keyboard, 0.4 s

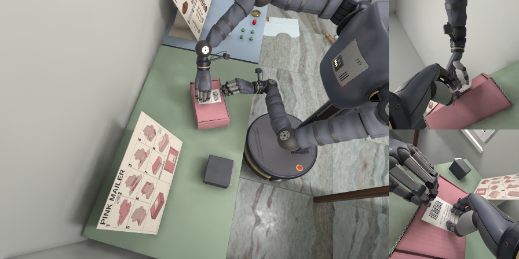R 62 885 558, 0 100 -3, 4 -3 -100, 25, tips 18 29 123, 21 68 125, 4 68 125, -12 71 122, -28 72 109. L 154 872 574, -84 53 -11, 53 85 7, 15, tips 15 -32 124, 21 -62 125, 4 -63 125, -12 -63 121, -27 -65 109. Base. Camera 973, 1 92 39, 100 -1 0

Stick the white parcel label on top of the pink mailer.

R> d27 r24 w3 z6 thumb 0 -2 0 middle 0 1 0 L> d31 r22 s55 e6 l6 z36 thumb 0 13 0 index 0 -12 0 middle 0 -12 0 ring 0 -13 0 little 0 -13 0
